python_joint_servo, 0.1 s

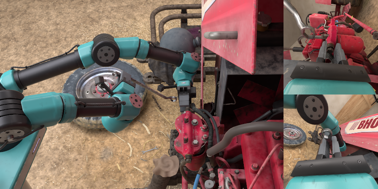R joints -28 49 87 91 59 0, 549 256 1094, -8 100 -2, 64 6 76, 12. L joints 20 67 43 66 96 -31, 765 303 898, 9 -100 0, 8 1 -100, 23. Camera 836 -598 1972, -18 65 -74, 98 17 -9
right.servo_j([-0.489, 0.859, 1.514, 1.588, 1.036, 0.000])
right.gripper.move(0.012)
left.servo_j([0.357, 1.175, 0.751, 1.153, 1.676, -0.539])
left.gripper.move(0.023)

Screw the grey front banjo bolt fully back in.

right.servo_j([-0.490, 0.860, 1.513, 1.589, 1.036, -0.003])
right.gripper.move(0.000)
left.servo_j([0.352, 1.166, 0.757, 1.150, 1.672, -0.098])
left.gripper.move(0.031)
